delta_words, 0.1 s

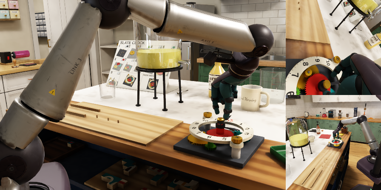R 218 254 759, 0 100 0, -24 0 97, 20, tips 15 23 125, 15 71 126, 6 43 74, -10 40 66, -22 39 60. Base. Camera 359, -1 25 97, 100 3 0

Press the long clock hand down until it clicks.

R down 13 tipaway 0 open 1t500500500i500500500m500500500r500500500l500500499 B500500500
